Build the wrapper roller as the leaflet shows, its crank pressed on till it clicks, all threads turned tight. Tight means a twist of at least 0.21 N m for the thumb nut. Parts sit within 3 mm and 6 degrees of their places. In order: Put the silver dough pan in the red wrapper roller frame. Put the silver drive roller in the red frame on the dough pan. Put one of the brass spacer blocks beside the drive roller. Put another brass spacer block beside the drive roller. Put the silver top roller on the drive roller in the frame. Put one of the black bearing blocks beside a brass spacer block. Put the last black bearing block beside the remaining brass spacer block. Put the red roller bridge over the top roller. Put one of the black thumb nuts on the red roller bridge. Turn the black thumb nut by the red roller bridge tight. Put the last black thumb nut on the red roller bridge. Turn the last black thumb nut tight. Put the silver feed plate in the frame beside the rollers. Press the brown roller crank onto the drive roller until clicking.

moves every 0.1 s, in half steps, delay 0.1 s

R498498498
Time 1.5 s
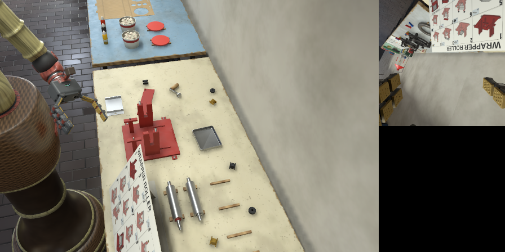C547 R429687426561537430557541572132e339570459

R504498502502498500500
R515498510504494502500
R532500522504488504500
R550502538505484507500
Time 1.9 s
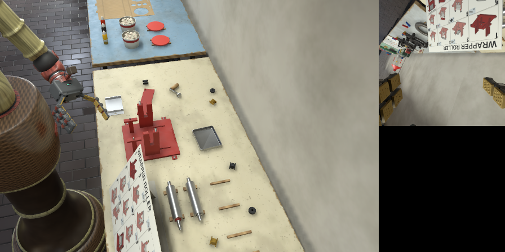C547 R433687428564539434553541575132e340569459

R569502552507478509500
R581502565507472511500
R587502572507468511500
R586502576507466513500
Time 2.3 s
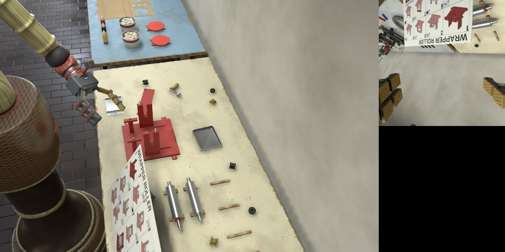C547 R450688442572547448534541585132e346569461

R582502580507464513500
R581502582507462513500
R579502583504462515500
R577502585502460514500
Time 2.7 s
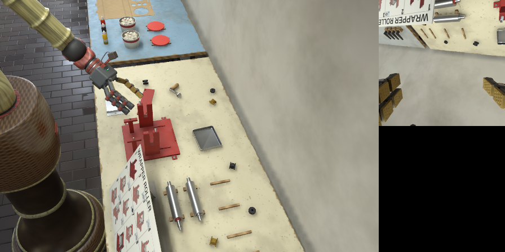C547 R469690460577556470507540591132e354568463

R575504587500458514500
R573504587500456516500
R570506590498454518500
R568510592496450518500
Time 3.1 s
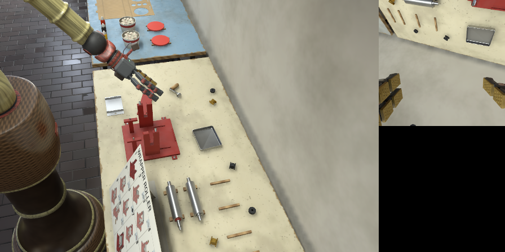C547 R485692480575566493473540587132e366569466

R561514587494448519500
R554514576492450519500
R547516568490450519500
R542520559488450519500
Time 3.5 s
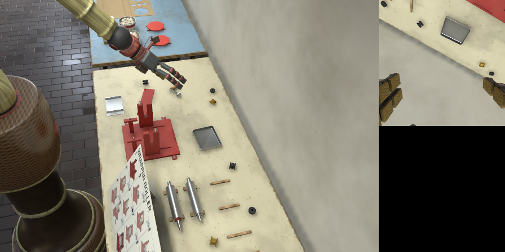C547 R498696498563577514437539567132e383569470

R537524550486450521500e587516516
R532530538481448522500
R526534523479446524500
R519540506477446526500
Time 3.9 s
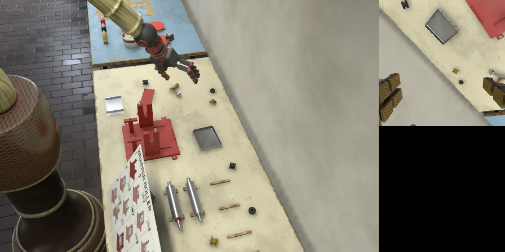C547 R505704507540589522411533531132e400573473

R519540490475448525500
R517540472473450525500
R515538457471454527500
R510530449473462525500
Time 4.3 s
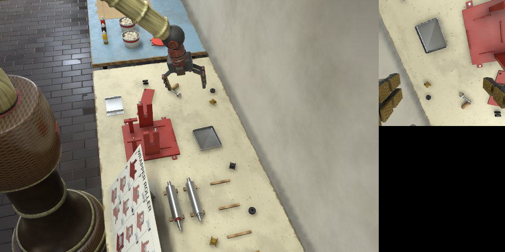C547 R510713503513598513402515489132e416584475

R506522448475470521500
R502512460482480514500
R501506474489488509500
R497500488494494503500
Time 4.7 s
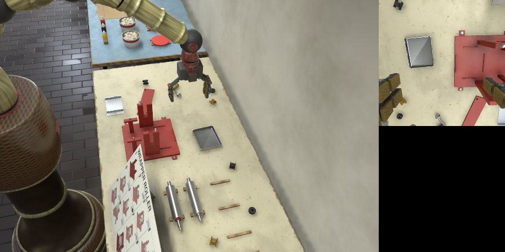C547 R511717494499600501404500471132e423592475

R498498496
hold
hold
hold
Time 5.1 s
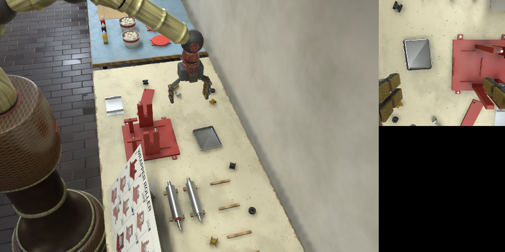C547 R511718494499600500404499471132e423593475

hold
R496494500
hold
hold
hold
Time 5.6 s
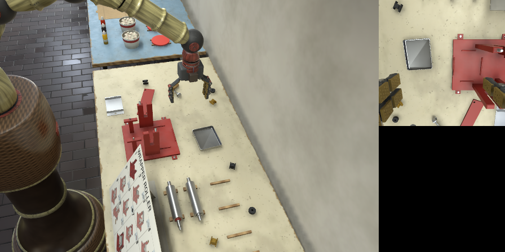C547 R511717494500600500404499471132e423592475

hold
R498496498 B502500500
B506500500
B513499500
B519499500
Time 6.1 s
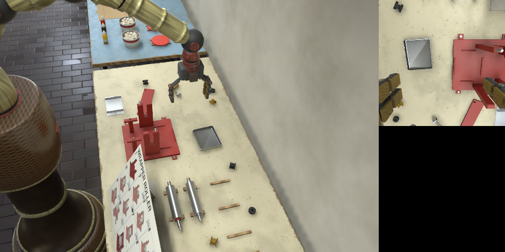C547 R513717494500600500404500471132e426593476

B524498500
B527498500
B528498500
B527499499
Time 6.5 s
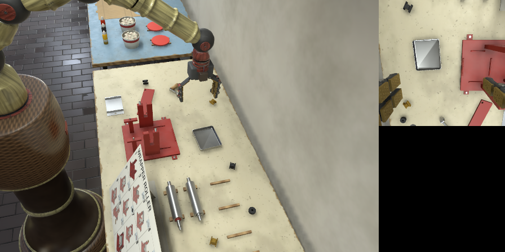C547 R524718496499600500404499471132e437593478

B523499499
B518499500
B512499500
B506500500
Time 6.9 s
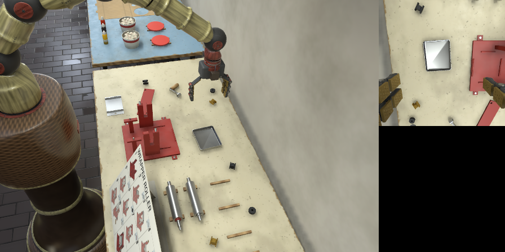C547 R533717498499600500404499471132e444592479

hold
hold
hold
hold
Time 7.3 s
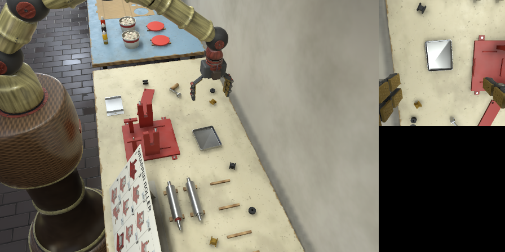C547 R533717498500600500404500471132e445592480

hold
R498500498
R496504498e508520503
R496514498e508532503
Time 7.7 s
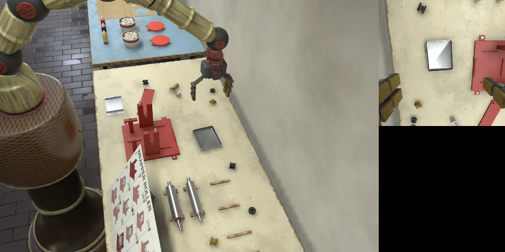C547 R534718498499600500404499471132e445593480

R496526498e510546503
R498536498e510554503
R498544498e512558503
R498548500e514560504
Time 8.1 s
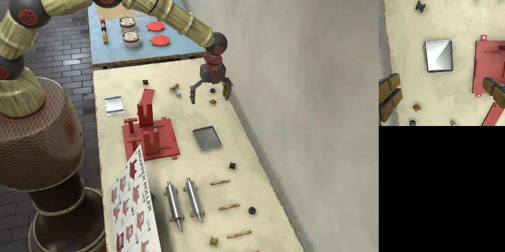C547 R533725498499600500404499471132e445601480

R498542500e512556503
R496536498e510552503
R498530498e508550501
R498534498e510552503
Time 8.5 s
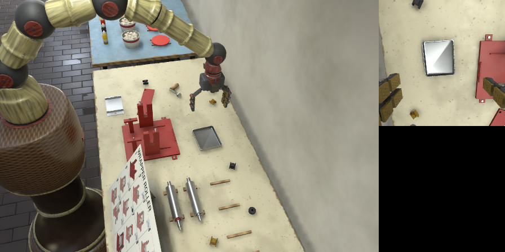C547 R533735498499600500404499471132e446610480

R498534498e510552503
R498534498e510550503
R496530498e508546503
R496528500e508546503
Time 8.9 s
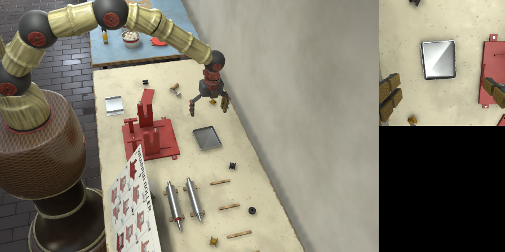C547 R533743498499600500404499471132e446618480

R498530500e508548503
R498534498e510550503
R498532498e510548501
R498530498e510546503
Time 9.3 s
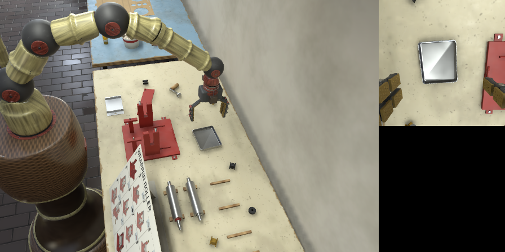C547 R533751498500600500404499471132e446626480

R498530500e510546503
R498528500e508546503
R496530498e508546503
R498528498e508544501
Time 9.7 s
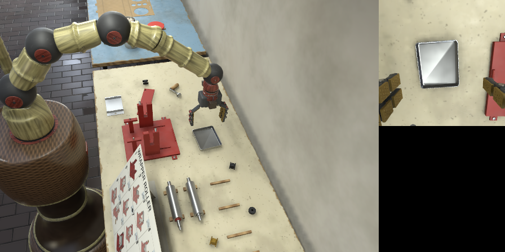C547 R533758498500600500404499471132e446633480

R498526498e510544501
R498526498e508544503
R498530498e508546503
R498530500e508546503
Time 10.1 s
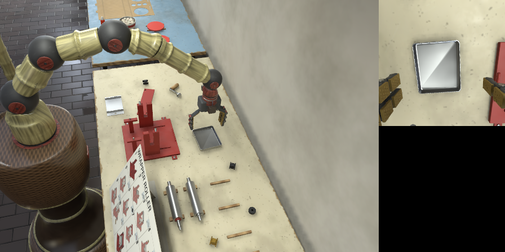C547 R533765498500600500404499471132e446640480

R498522500e506540503
R498510498e506532501
R498500498
hold
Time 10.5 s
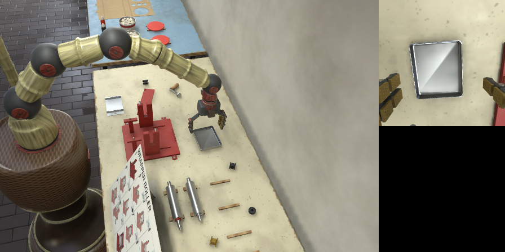C547 R533770498500600500404499471132e445645480

hold
hold
hold
R500508498
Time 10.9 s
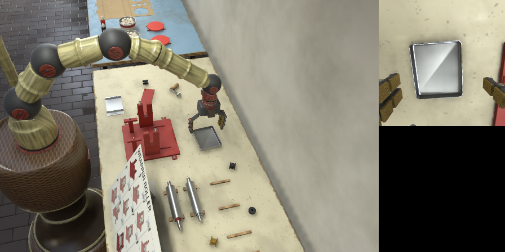C547 R533769498499600500404499471132e445645480

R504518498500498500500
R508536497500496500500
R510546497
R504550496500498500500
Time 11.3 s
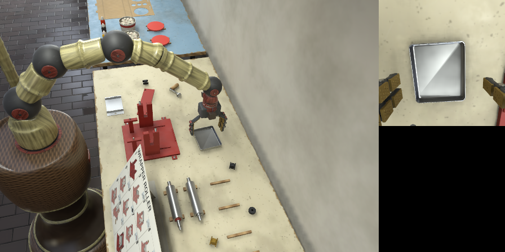C547 R535776498499600500405499469132e449651480

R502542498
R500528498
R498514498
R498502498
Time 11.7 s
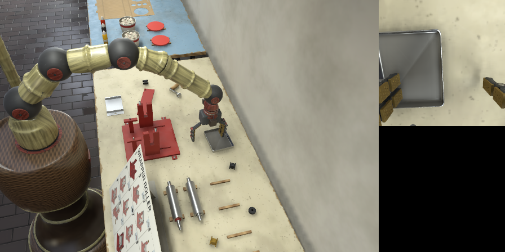C547 R536784498499600500405499469132e451655480

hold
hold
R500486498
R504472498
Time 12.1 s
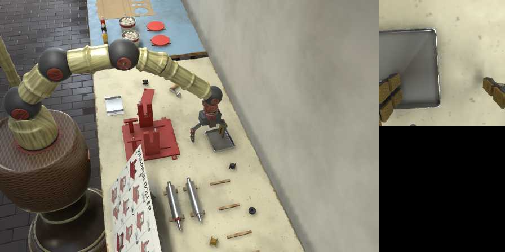C547 R536785498499600500405499469132e451655480

R518452498
R533438496
R547436493
R553446494
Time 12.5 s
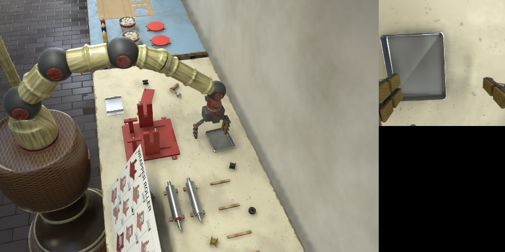C547 R542774497499600500405499468132e452653480

R547466495502500500500
R535486496
R517500496
R504504498
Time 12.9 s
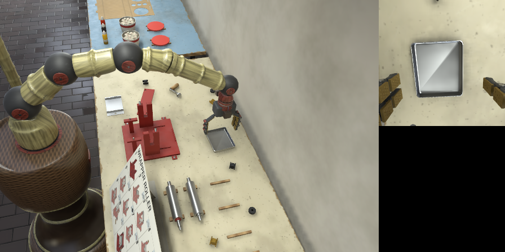C547 R551769497499600500405499468132e456659479

R498502500
hold
hold
R498506498
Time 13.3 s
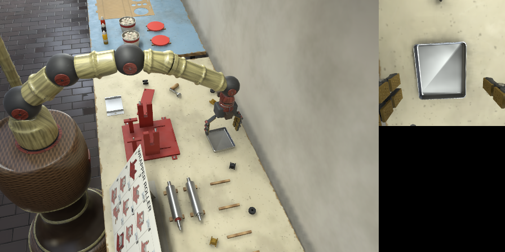C547 R552770497499600500405499468132e456659479

R498518498
R498536496500498500500
R500548496
R498550498
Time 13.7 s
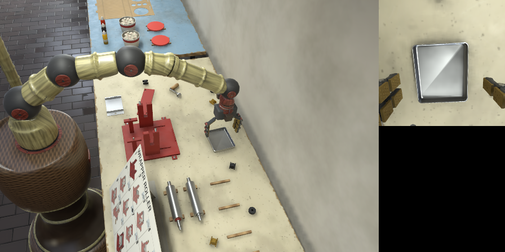C547 R552776496499600500405499468132e458664479

R500540500
R498524500
R496512498
hold
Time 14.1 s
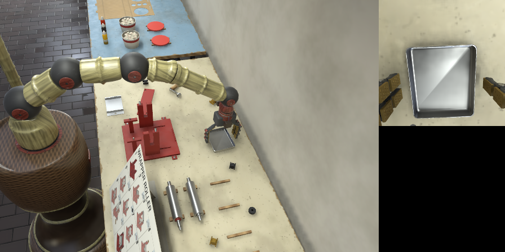C547 R552784496499600500405499468132e459668479

hold
hold
hold
R498496500500500500474
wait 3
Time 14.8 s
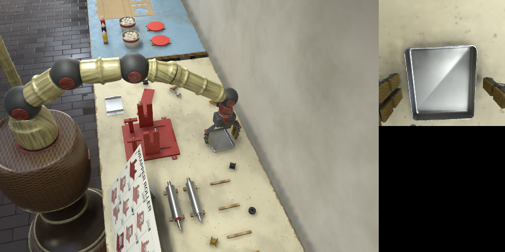C547 R552784496499600500405499468132e459668479

hold
hold
hold
hold
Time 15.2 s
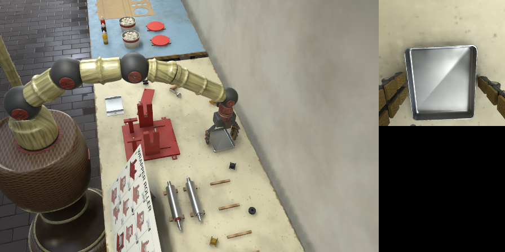C547 R552784496499600500405499468111e459668479

hold
hold
R496496500500500498494
R494486499
R490472499500500496500
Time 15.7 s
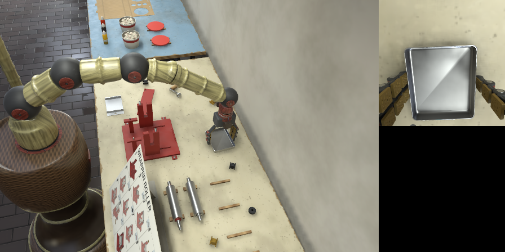C547 R552784496500600500405500468110e458667479

R480448500501500492500
R464430500502502486500
R450420500504502480500
R439418501504502478500
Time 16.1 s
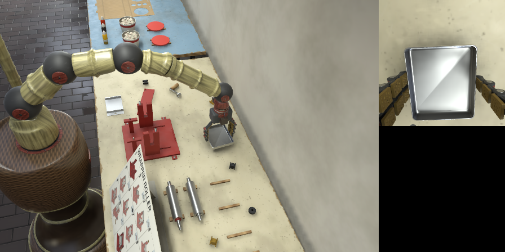C547 R547773496509600501405509468109e448648478

R434418501504502478500
R428418500504502478500
R420420499504502484500
R413422500503502494500
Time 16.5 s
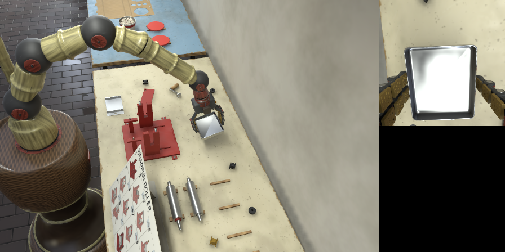C547 R531756496527596505408527470109e426625476

R407428502502502504500
R403434501501502512500
R399438501498504518500
R397438501498504522500
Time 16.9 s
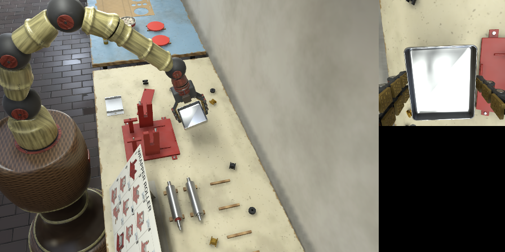C547 R511741497525597505407525472109e408612474

R399450501497502524500
R403470501497502524500
R418496499495502524500
R436514499496502522500
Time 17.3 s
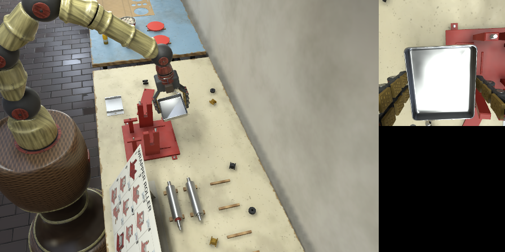C547 R489733497510599503404510474109e398606473

R458520499496502518500
R476518499
R488510499500500504500
hold
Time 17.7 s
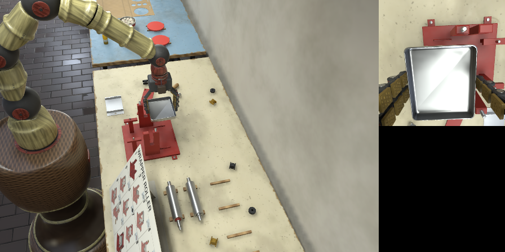C547 R481738498500600500403500475109e399607474

hold
hold
hold
hold
hold
